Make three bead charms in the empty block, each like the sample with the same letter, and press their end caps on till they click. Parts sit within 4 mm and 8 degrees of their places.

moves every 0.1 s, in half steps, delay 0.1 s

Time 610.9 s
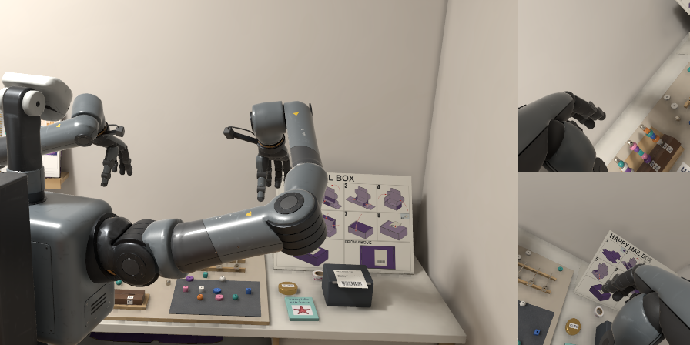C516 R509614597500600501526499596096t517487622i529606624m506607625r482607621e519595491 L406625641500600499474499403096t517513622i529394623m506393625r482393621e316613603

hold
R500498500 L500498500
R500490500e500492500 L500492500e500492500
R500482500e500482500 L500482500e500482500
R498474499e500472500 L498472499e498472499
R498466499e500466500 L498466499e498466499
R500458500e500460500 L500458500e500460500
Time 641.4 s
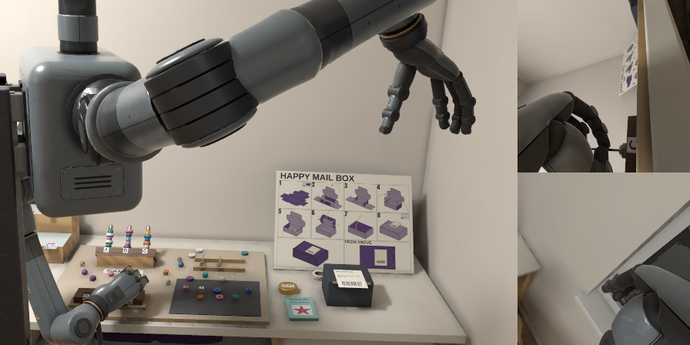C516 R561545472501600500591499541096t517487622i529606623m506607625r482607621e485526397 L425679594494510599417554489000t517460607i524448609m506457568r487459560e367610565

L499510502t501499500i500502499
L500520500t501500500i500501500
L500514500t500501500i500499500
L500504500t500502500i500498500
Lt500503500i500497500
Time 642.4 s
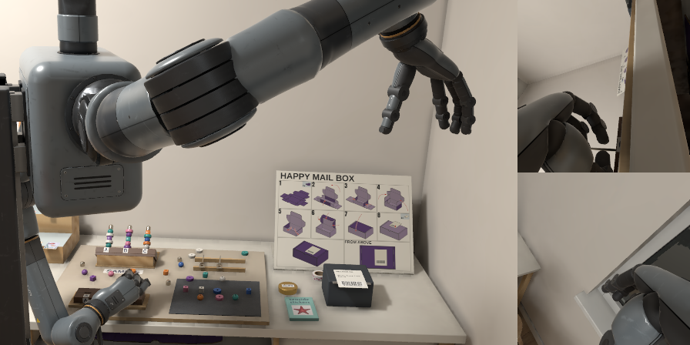C516 R561545472501600500591499541096t517487622i529606623m506607625r482607621e485526397 L425681594494510599417554489002t517467607i525440609m506457572r487460564e369612564

L500478485t500507500i500494500m500499502r500500502
L503460471t500507501i501493500
L523464475496494494500m500500501
L545480483489488489500t500503500
L552494493485484483500
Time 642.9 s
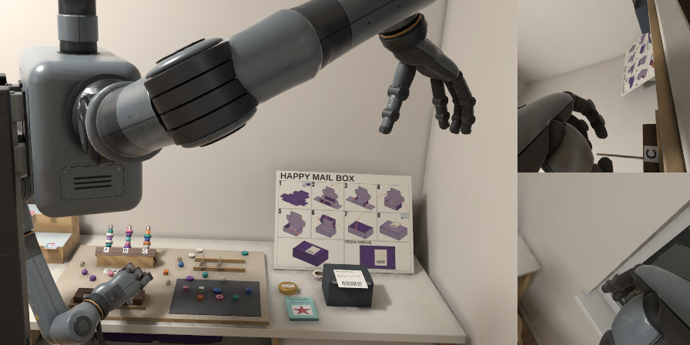C516 R561545472501600500591499541096t517487622i529606623m506607625r482607621e485526397 L428675589491513599419556485013t517474608i526433609m506456575r487460566e366610562

L548500497482482480500
L545502500480480479500
L547502501478478479500
L551504501478478479500
L555506502478478479500
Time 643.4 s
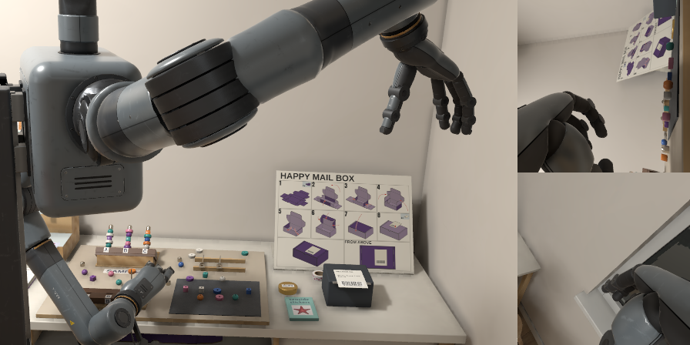C516 R561545472501600500591499541096t517487622i529606623m506607625r482607621e485526397 L441676589477534591435565460014t517475607i526432609m506456575r487460566e376615555

L554506504478480480500
L554506506478480480500
L550506509478478479500
L546506514478478479500
L544506519478480479500
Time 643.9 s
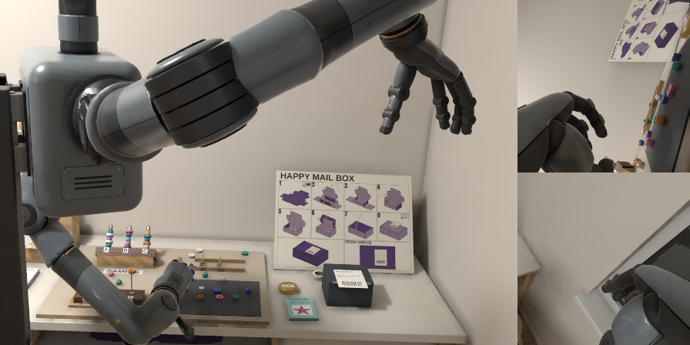C516 R561545472501600500591499541096t517487622i529606623m506607625r482607621e485526397 L455678590468556576459565435014t517475607i526432609m506456575r487460566e388619550

L541506522480480479500
L537504527480480479500
L534504533478480479500e533506509
L533506537478478479500e533506515
L529506541478478479500e531504514
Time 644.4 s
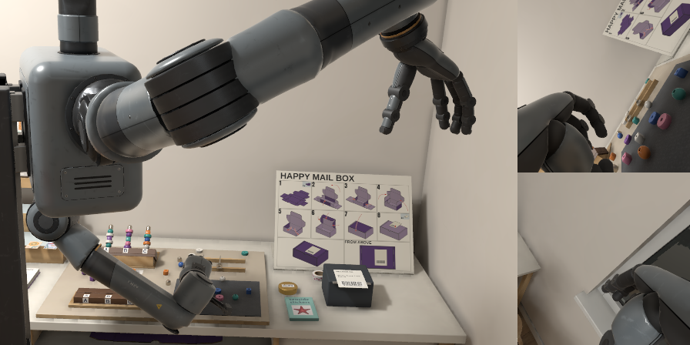C516 R561545472501600500591499541096t517487622i529606623m506607625r482607621e485526397 L465681597468576557487555418014t517475607i526432609m506456575r487460566e398620550

L525506546478480479500e525504523
L523506550480480479500e521504538
L520506553480480479500e520504549
L518506552478478479500e516502552
L519506550478478479500e516500552
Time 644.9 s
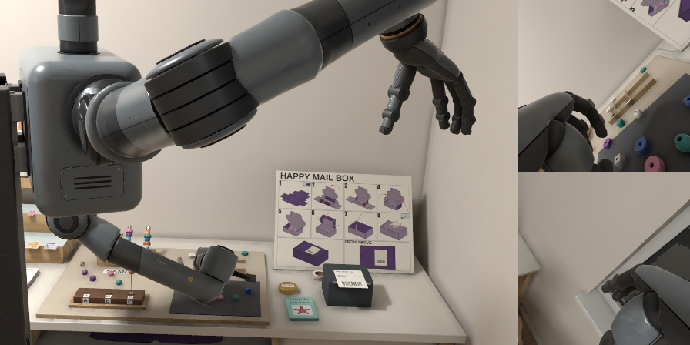C516 R561545472501600500591499541096t517487622i529606623m506607625r482607621e485526397 L472684609476591534514538409014t517475607i526432609m506456575r487460566e404621560

L517506550478480479500e516496552
L514506546478480479500e513494550
L514508542478478479500e510494547
L513508537478480480500e510496534
L511508537479482481500e511496526
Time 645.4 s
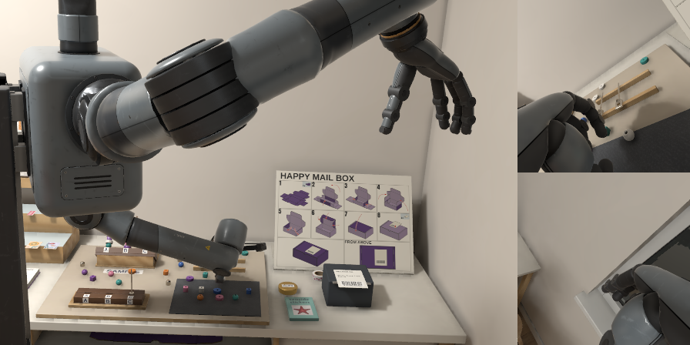C516 R561545472501600500591499541096t517487622i529606623m506607625r482607621e485526397 L477686621490599511539514409014t517475607i526432609m506456575r487460566e407620573

L510514536484484485500e513494520
L509520532489488489500
L506514517
hold
hold
